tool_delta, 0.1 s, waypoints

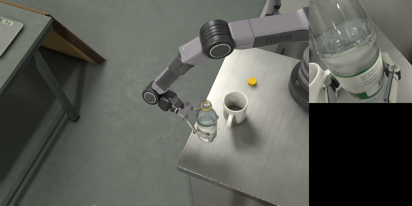R 30 1116 549, 82 26 -51, -53 2 -85, 58. Camera 1230, -11 86 50, 99 12 0

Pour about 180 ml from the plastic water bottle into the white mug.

R498500501497498490495
